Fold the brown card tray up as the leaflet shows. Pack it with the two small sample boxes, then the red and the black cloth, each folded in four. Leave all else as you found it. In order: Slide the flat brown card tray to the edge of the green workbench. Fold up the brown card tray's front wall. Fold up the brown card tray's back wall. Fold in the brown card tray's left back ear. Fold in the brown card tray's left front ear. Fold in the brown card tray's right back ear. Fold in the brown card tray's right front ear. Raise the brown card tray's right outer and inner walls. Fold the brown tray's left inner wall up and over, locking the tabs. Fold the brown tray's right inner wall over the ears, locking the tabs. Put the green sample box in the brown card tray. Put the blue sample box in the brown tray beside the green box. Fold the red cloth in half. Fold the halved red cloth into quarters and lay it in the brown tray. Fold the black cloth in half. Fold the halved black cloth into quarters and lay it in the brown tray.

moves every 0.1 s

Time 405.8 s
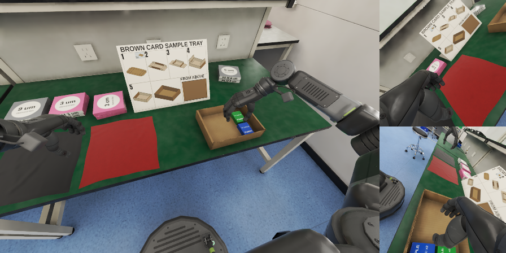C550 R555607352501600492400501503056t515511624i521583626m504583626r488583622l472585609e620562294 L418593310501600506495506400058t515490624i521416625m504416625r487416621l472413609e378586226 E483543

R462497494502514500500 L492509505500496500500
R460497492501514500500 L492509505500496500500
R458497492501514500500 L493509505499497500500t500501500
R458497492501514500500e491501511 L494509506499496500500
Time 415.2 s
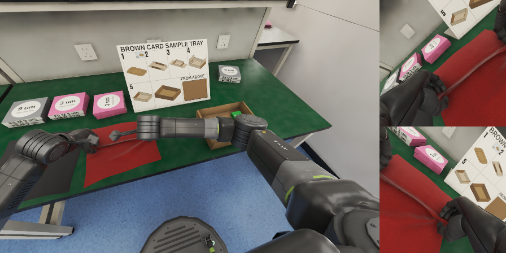C551 R464629339499600501468499595013t517539621i521566624m504568624r488569622l472571609e552586318 L411629324500600501523501403014t516463620i521435623m504432624r488432621l472430609e388600229 E483543

Rt499497502r500496500l500496500 L501502498t499513504i500495502m500499502r500498500l500498500
R501499499t499496502m500499501r500497500l500497500 L501499499500500500500i500493502
Rt499498501r500497500l500497500 Li500492502m500498502
Rt499500500i500498500m500498500r500497500 Lt499506501i500494501m500498501
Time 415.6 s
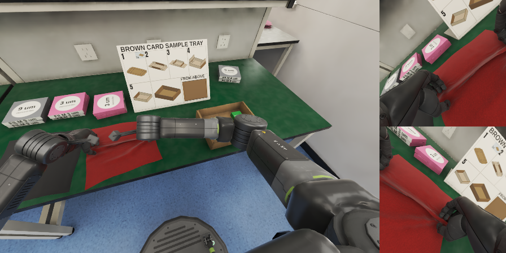C550 R464629339499600501468499595015t516536622i521565624m504566624r488564622l472566609e552586318 L411629324500600501523501403027t515473624i521430625m504431625r488431621l472429609e388600229 E483543

Rt500501500m500498500l500498500 Lt499504501i500497501
Rt500502500l500498500 Lt500504501
Rt500499500r500499500 Lm500498501
Rt500497501i500501501m500500501r500499500 Lt500503500i500499500m500499500
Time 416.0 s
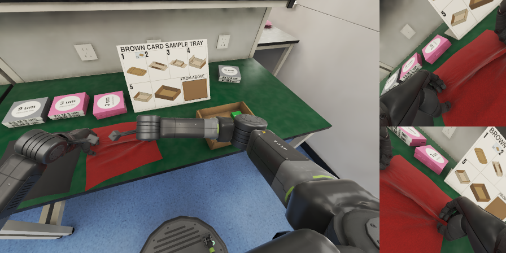C550 R464629339500600501468499595012t516537622i521563624m504565624r488562622l472564609e552586318 L411628324500600501523501403031t515476625i521429626m504430626r488430621l472428609e388600229 E483543

Rl500499500 Li499500500
Rt500497501 Lm499500500
R501500500r500499500l500499500 Li500501500
Lm500501500
Rt499498500i500501500 L501499499t500501500
L501496499499500500500t500502500i500499500m500499500r500498500l500498500
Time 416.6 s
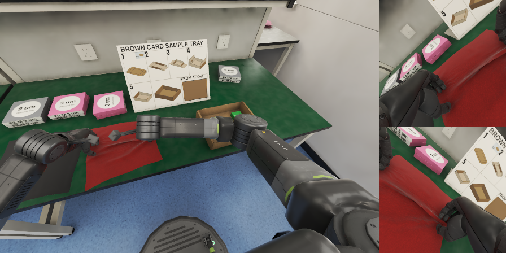C550 R464629339500600501468499595016t515533623i521564625m504564625r488560622l472562609e552585318 L411628324500600501523501403032t515477624i521430626m504431626r488430621l472428609e388600229 E483543

Rt499498501 L502494498t499504500i500497500m500496500r500496500l500496500
Rt500498501 L503494497t500501500i500499500m500499500r500499500l500499500
L504496496501500500500t500504500i500495500m500495500r500495500l500495500
L504498495t500499500i500500499m500499500r500499500l500499500
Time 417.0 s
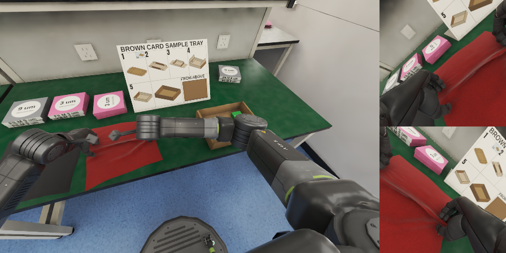C550 R464629339500600501468499595017t515533624i521564625m504564625r488560622l472562609e552585318 L412627323500600501523501403039t515481624i521426626m504426626r487426621l472424609e388599229 E483543

Ri500501500 L505498495502500501500t500505500i500495500m500494500r500494500l500494500
L505498495t501500500i500500499m500500499r500499500l500499500
L505499496t500506500i500494500m500495500r500495500l500495500
L503500497t500501500i500499500m501500500r500499500l500499500
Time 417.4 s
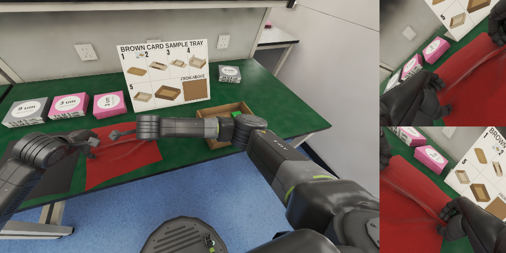C550 R464629339500600501468499595017t515532624i521565625m504564625r488560622l472562609e552585318 L413627322499600502523503403046t515484625i521422625m504423625r487422621l472420609e388600227 E483543

L502501498t500506500i500494500m500494500r500495500l500495500
L501501499t500506500i500494500m500493500r500494500l500494500
L501502499r500494500
L501502499
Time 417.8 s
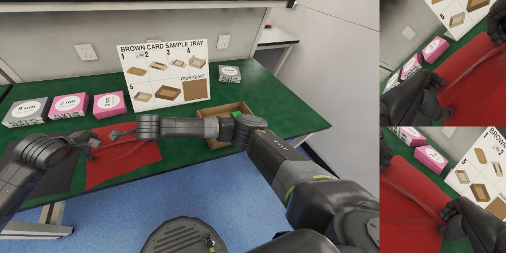C550 R464629339500600501468499595017t515532624i521565625m504564625r488560622l472562609e552585318 L413628321499600502523502403058t515490625i521416625m504416625r487416621l472413609e388600227 E483543

hold
L501500500
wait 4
L501500500
L501502500
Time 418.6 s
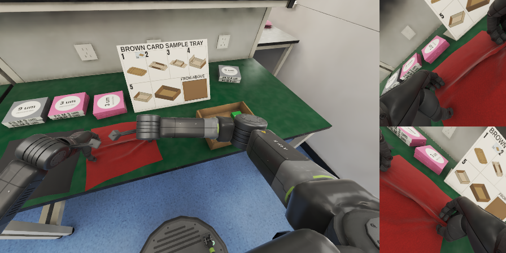C550 R464629339500600501468499595017t515532624i521565625m504564625r488560622l472562609e552585318 L413628322499600502523503403059t515490625i521416625m504416625r487415621l472413609e388600227 E483543

L501504499
L501505499
hold
L501504499t501500500
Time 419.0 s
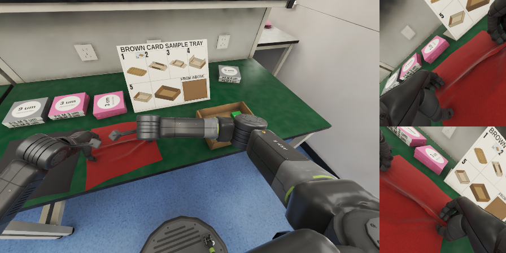C550 R464629340499600501468499595017t515532624i521565625m504564625r488560622l472562609e552585319 L413629322499600502523502403060t514491624i521416625m504416625r487415621l472413609e388601227 E483543

hold
L501503499
L501503499501500500500
hold
hold
Lt502499500
hold
hold
Lt502499501
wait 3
Lt503499500
hold
L501503499500500500500
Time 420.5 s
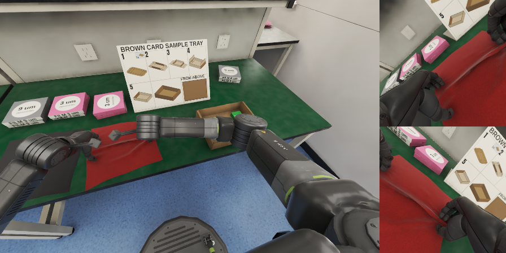C550 R464629339500600501468499595017t515532624i521565625m504564625r488560622l472562609e552585318 L413629322499600502523502403060t515491624i521416625m504416625r487415621l472413609e388601227 E483543

hold
L501503499499500500500
Lt502498500
hold
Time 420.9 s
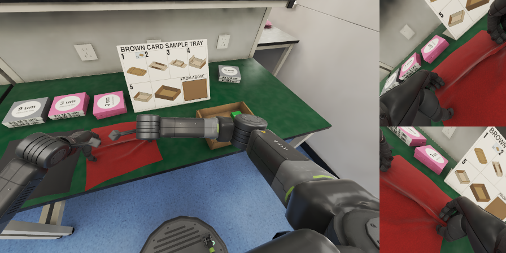C550 R464629339500600500468499595018t515532624i521565625m504564625r488560622l472562609e552585318 L413629322499600501523501403060t516491624i521416625m504416625r487415621l472413609e388600228 E483543

hold
hold
hold
L501504499
Lt501499501
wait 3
Lt501500500
L501504498t500497500i500502500m500501500r500506500l500505500
L501504498500500500500t500493499i500505500m500502500l500506500
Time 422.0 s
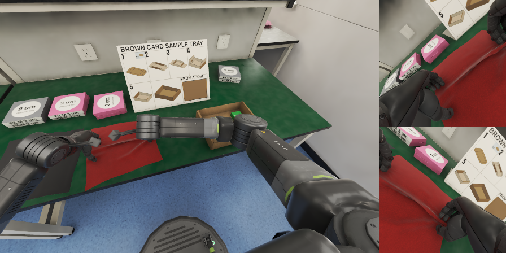C550 R464629339500600501468499595018t515532624i521565625m504564625r488560622l472562609e552585318 L413629322500600501523501403059t515491625i521416625m504416625r487417621l472415610e388600228 E483543

L501504498499500500500t500492499i500505500m500503500r500505500
L501503499i500504500m500503500r500504500l500503500
Lt500497500i500504500m500504500r500505500l500504500
L501504498m500504500r500505500l500505500
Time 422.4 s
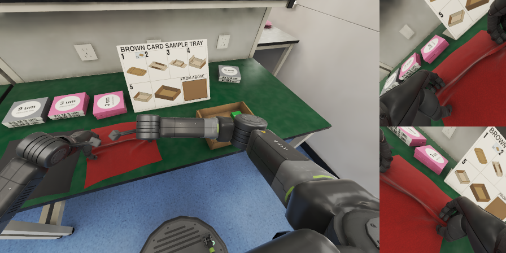C550 R464629339500600500468499595018t515532624i521565625m504564625r488560622l472562609e552585318 L413629322500600501523501403048t515483624i521421625m504419625r487424622l472421609e388600228 E483543

Lm500504500r500504500l500504500
L501504498498500500500t500501500l500503500
Li500502500r500502500
Lm500501500l500502500
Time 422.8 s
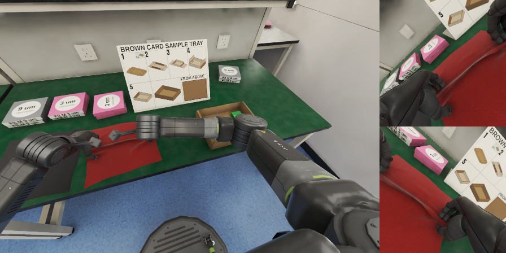C550 R464629339500600501468499595018t515532624i521565625m504564625r488560622l472562609e552585318 L413629322500600500523501403046t515484624i521423625m504422625r487428621l472426609e388600228 E483543

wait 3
R501501500r500501500l500501500 L501504498499500500500i500501500r500498500l500498500
R501502500i500498500m500499500r500503500l500503500 Lt500499500m500499500r500496500l500496500
Rt500503500i500499500r499500500l501500500 L501503498500500500500t500493500i500503500m500501500r500499500l500499500
Rt501510497i500496499m500498499r500499500 Lt501486498i500507499m500503499r500501500
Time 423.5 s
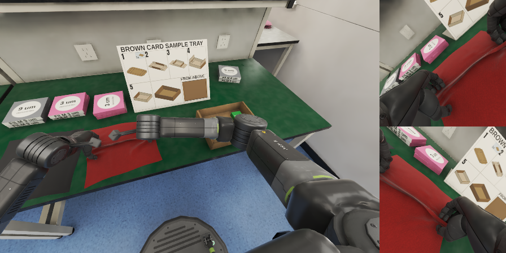C550 R464629340499600500468499595016t515533624i521564625m504564625r487562622l472564609e552585319 L413629322500600501522501403043t515482624i521424625m504423625r487426622l472425609e388601228 E483543

Rt502518494i500492498m500496499r500498500l500498500 L500504498t502477495i500512498m500506499
R501502500t503524490i500488496m500493498 L500503499t502473493i500514498m500508499r500503500l500503500
Rr500499500l500499500 Lt501483495m500507499r500504500l500504500
R501502498t501517492i499490496m500494498r500498500l500499500 L501502498t500495499m500505500r500506500l500506500
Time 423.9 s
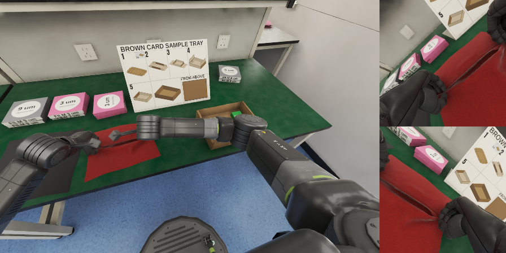C550 R464629339499600501468499595000t517546620i521560624m504560624r488560622l472562609e552586318 L413629322500600501522501403005t517455618i521438623m504432623r487430622l472428609e388601227 E483543

Ri499489496l500498500 L501502498t499505503i500501500m500503501r500507500l500506500
Rt502518491i499488496m500494498 L501503498t499507504i500499501
Rr500499500 L501503499500500500500t499509503i500497501m500500501r500501500l500501500
Rt502518491i500487496m500493498r500499500l500499500 Lt499511503i500495502m500499502r500497500l500498500
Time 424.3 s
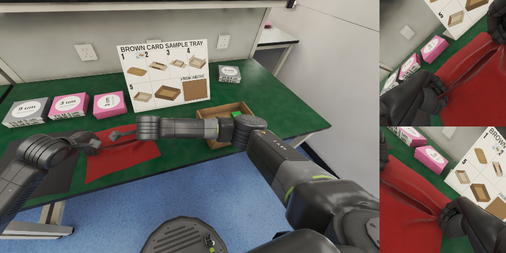C550 R464629339499600501468499595000t517546620i520560624m504560624r488558622l472560609e552586318 L413629322500600502522502403012t516463622i521439623m504434624r487435622l472433610e388601227 E483543

R502503500r500498500l500499500 Lt499512503i500493502m500498502r500496500l500497500
Rt502519490i500486495l500499500 L500504498t500508503i500496502m500499502r500499500l500499500
Ri499486495m501493497l500499500 Lt500507502i500497501
L500504498t500504501r500503500l500503500
R501502499 Lt500496500i500502500m500502500r500506500l500506500
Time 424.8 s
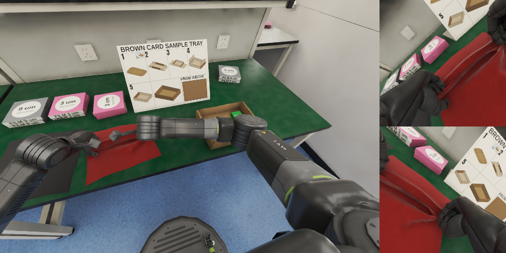C550 R464629340499600501468499595000t517546620i521560624m504559624r488556622l472559609e552586319 L413629322500600502522502403019t515469623i521434625m504434625r487434622l472432610e388601227 E483543

L501504498500499500500t501489497i500506498m500503499
Rl500499500 Lt502481494i500510497m500505498
L500503499t503477490i499513495m500507497r500502500l501502500
Lt502483492i499510497
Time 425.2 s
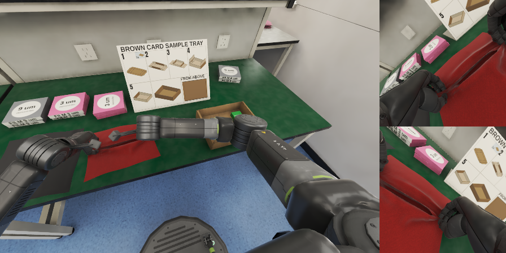C550 R464629339499600501468499595000t517546620i521560624m504559624r488556622l472558609e552586318 L413629322500600503523503403000t516455620i521441623m504440623r487439622l472437610e388601227 E483543

Lt502484493i499511497m500505499r500502500l500502500
L500502499
Lt502483492i500513496m500504500r500503500l500502500
R502503500t502520490 L500503499m500504499r500503500l500503500
Lt502482491i499514495m500504499
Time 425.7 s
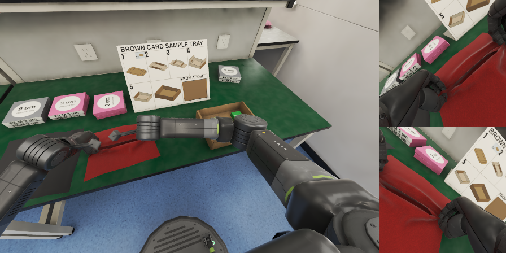C550 R464629340499600501468499595000t517546620i521560624m504559624r488556622l472558609e552586318 L413629322500600503523503403000t517454620i521441624m504444623r487443622l472440610e388601227 E483543

Ri499485495r500499500 L501503498500500501500t502481491i499515495m500504499r500502500l500502500
hold
L500504499t502481490m501504498l500501500
R502503500m500492497 Lt502480490i499517494m501505498r500502500l500502500
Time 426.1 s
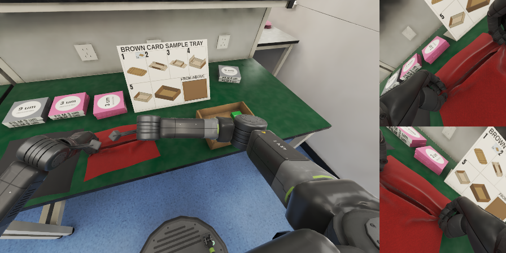C550 R464629340499600501468499595000t517546621i520560625m504559624r488556622l472558609e552586319 L413629322499600504523504403000t517454621i521441624m504445623r487445622l472443610e388601227 E483543

hold
R502502500 L501503499
R502503500t502521489i500484494r500499500l501499500 Lt502479489r500501500l500501500
Lm500505498
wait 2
Li498517494
Lt502478489
hold
Li500518493r500501500l500501500
Lm500505498
R502500500 L499502498
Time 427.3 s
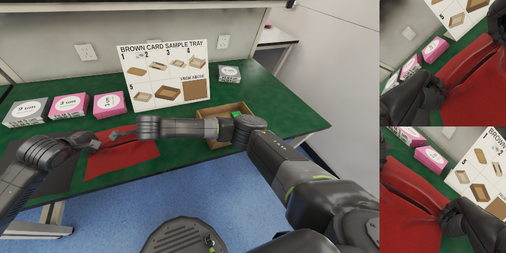C550 R464629340499600501468499595000t517546621i521560625m504558624r488555622l473557609e552586318 L413629322499600504523504403000t517454621i521441625m504446624r487447622l472445610e388601227 E483543

R502497500 L500499498t502478488
R501492500 L500493499
R501486500 L500487499i499519493l500501500
R501482499m501493497 L501483499r500501500
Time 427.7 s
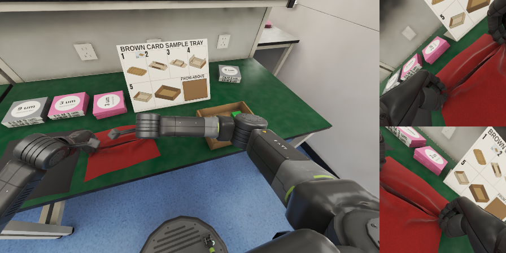C551 R464626339500600501468499595000t517546621i521560625m504557624r488555622l473557609e552585318 L413627321499600503523503403000t517454621i521441626m504446624r487448622l472446610e388600227 E483543

R501482499 L501482499t502477488m501505498
R501483500 L501482500
R500483501 L500482501m501506497
R500482502 L500483502i499519492m500506497
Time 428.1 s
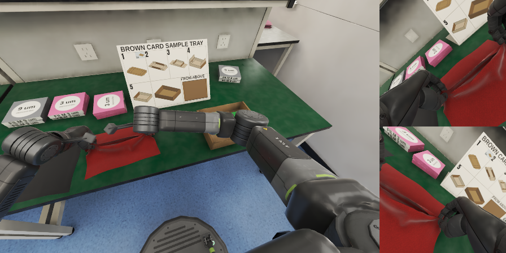C551 R464620340500600501468499595000t517546621i521560625m504557624r488555622l473557609e551582320 L413620322499600503523503403000t517454622i521441626m505446624r487449622l472447610e387598229 E483543

R500483502 L500483502l500501500
R500483503 L501483503
R500483503 L500483503r500501500
R500483503e498489504 L500483504
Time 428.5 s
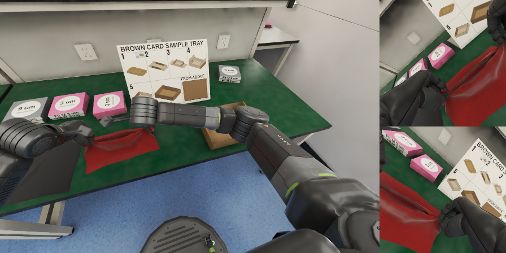C551 R464613341500600501468499595000t517547621i521560625m504557624r488555622l473557609e550579321 L413614323499600503523503403000t518454622i524442626m504447624r487449622l472447610e387596232 E483543

R500484503 L500483503
R500484504 L500483504
R499484504 L499483504
R499483505 L499484505
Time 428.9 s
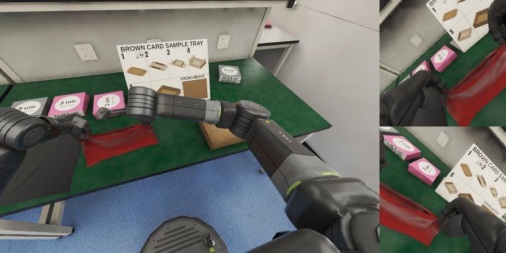C551 R463608342500600501468499595000t517547621i521560625m504557624r488555622l473557609e549575322 L412608325499600503523503403000t518454622i524442626m504447624r487450622l472448610e386594236 E483543

R499484506 L499484506
R499485506 L499484507
R499485507 L499484507
R499486506 L499487506
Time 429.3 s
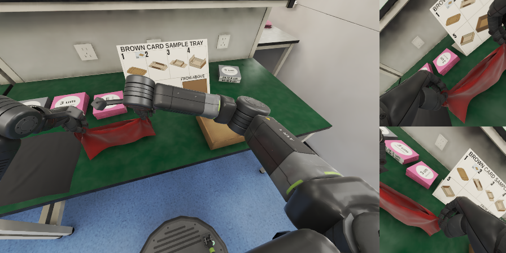C551 R462602345500600501468499595000t517547621i521560625m504557624r488555622l473557609e548572323 L411602327499600503523503403000t518454622i524442626m504447624r487450622l472448610e386592240 E483543

R500489505 L500489504
R500493502 L500493503
L501496501
hold
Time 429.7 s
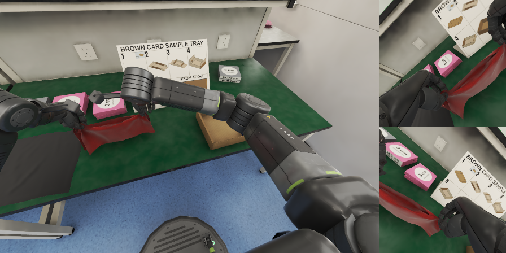C551 R462599346500600500468499595000t517547621i521560625m504557624r488555622l473557609e547571323 L411599329499600503523503403000t518454622i524442626m504447624r487450622l472448610e387591242 E483543

hold
hold
hold
hold
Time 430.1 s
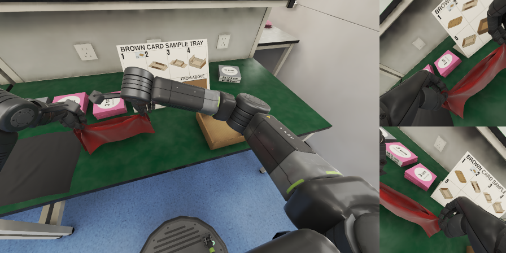C551 R462599346500600501468499595000t517547621i521560625m504557624r488555622l473557609e547571323 L411599329499600503523503403000t518454622i524442626m504447624r487450622l472448610e387591242 E483543

hold
hold
hold
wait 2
R500498505 L500498504
